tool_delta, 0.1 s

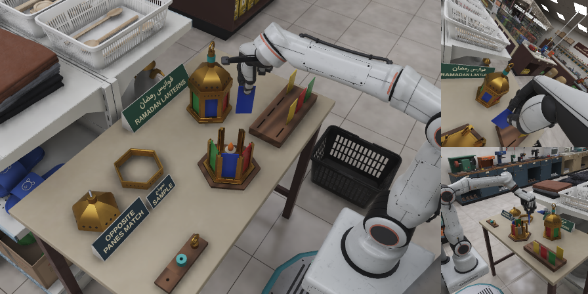R 117 798 942, 0 100 6, -11 -6 99, 0, tips 21 56 176, 34 77 178, 9 76 178, -14 61 80, -31 59 72. Base. Camera 1059, 4 75 66, 100 -5 0

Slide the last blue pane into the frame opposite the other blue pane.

R530470506501499514500t501509497i499496498m499496498r500500500l501500500 B500500500
